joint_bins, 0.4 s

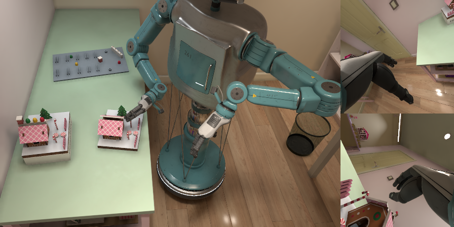R joints 21 32 -77 105 -81 -67 75, 437 -98 147, 90 -19 -39, 43 51 75, 20, tips 15 30 125, 21 64 125, 4 64 125. L joints 118 78 -114 137 60 -68 66, 412 294 313, 0 0 -100, -100 0 0, 96, tips 15 12 123, 21 -106 124, 4 -106 125. Torso joints 378. Base. Camera 995 622 1162, -52 -44 -73, -69 72 6

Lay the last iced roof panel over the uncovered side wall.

129 131 130 140 134 129 118 54 128 128 128 128 128 128 128 128 128 128 128 128 128 128 128 128 255 128 128 128 128 128 128 128 128 128 128 128 128 128
